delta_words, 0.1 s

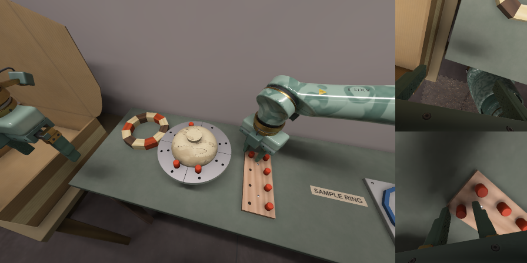R 172 399 254, 0 100 -1, 61 -1 -79, 36. L -335 282 183, 0 100 0, 99 0 -15, 110. Base. Camera 430, 0 76 65, 100 0 0

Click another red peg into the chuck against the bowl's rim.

R down 1 tipaway 0 L right 0 tipaway 0 B500500500
